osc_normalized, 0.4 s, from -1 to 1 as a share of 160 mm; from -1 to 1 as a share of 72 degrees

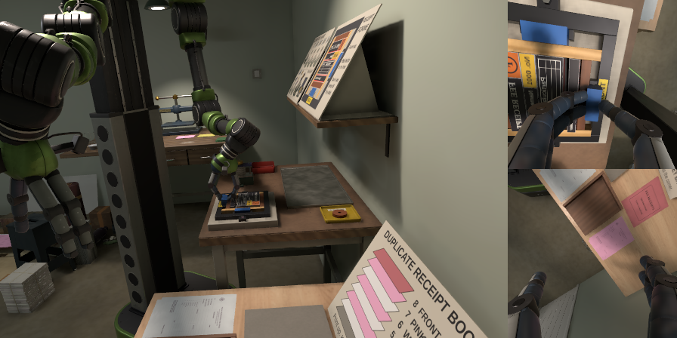R 529 -683 273, 0 0 -100, 100 0 0, 126, tips 0 -75 146, 12 74 147, -12 74 147. L 366 -42 65, -7 -4 -100, -86 -51 8, 15, tips 0 17 145, 12 -14 146, -12 -15 146. Base. Camera 1013 -891 473, -50 82 -29, 86 50 -7

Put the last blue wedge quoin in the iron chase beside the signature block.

[0.000, 0.000, 0.000, 0.000, 0.000, 0.000, -1.00, 0.000, 0.000, 0.000, 0.000, 0.000, 0.000, 0.000, 0.000, 0.000, 0.021, 0.022, -0.006, -0.020, -0.115, 0.008, 0.99, 0.000, 0.000, 0.000, 0.000, 0.000, 0.000, 0.000, 0.000, 0.000, 0.000, 0.000, 0.000]
